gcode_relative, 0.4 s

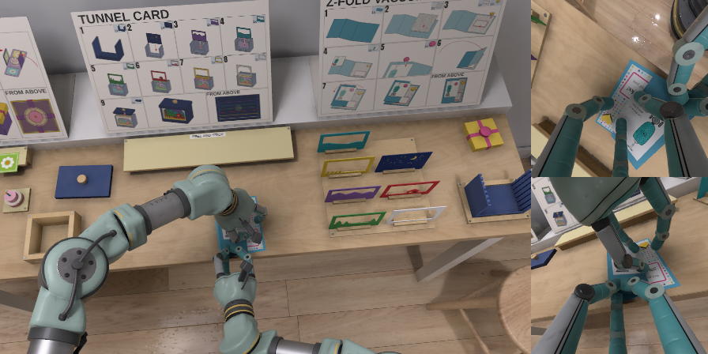R 570 125 34, 81 41 -42, -1 -71 -71, 0, tips 0 -4 146, 5 4 145, -11 1 148. L 651 100 33, 12 -27 -96, -99 8 -14, 38, tips 0 33 151, 15 -9 147, -28 -13 151. Base. Camera 341 -24 1081, 38 10 -92, 26 -96 0

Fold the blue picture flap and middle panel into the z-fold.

T1 G91 G1 X0.0 Y0.3 Z0.0 A0.0 B0.0 C0.0 S10.5
T2 G91 G1 X-1.3 Y2.9 Z9.6 A0.0 B0.0 C0.0 S20.1
T2 M100 (thumb) 0.0 -14.0 -4.4
T2 M100 (middle) 14.5 4.2 -3.8
